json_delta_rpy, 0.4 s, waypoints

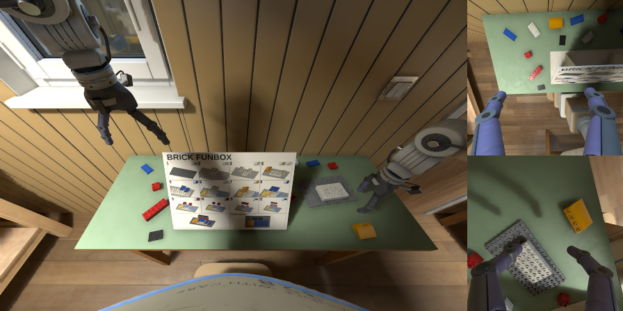R 362 -473 83, 1 0 -100, -89 46 -1, 74, tips 0 -46 146, 0 45 147. L 400 252 344, 0 0 -100, 0 -100 0, 126, tips 0 75 146, 0 -74 147. Base. Head 0 48. Camera 97 -2 621, 67 0 -74, 0 -100 0

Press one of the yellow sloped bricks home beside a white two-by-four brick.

{"right": {"position": {"x": -76.5, "y": -9.6, "z": -7.8}, "rotation": {"roll": 0.2, "pitch": 0.3, "yaw": -42.6}, "thumb": {"thumb_x": 0.0, "thumb_y": -0.6, "thumb_z": 0.0}, "index": {"index_x": 0.0, "index_y": -0.2, "index_z": 0.1}}, "left": {"position": {"x": 0.1, "y": 0.1, "z": -0.1}, "rotation": {"roll": 0.0, "pitch": -0.1, "yaw": 0.0}}, "base": {"forward": 0.0, "left": -0.1, "turn_left": 0.0}, "head": {"pan": 0.0, "tilt": 0.2}}
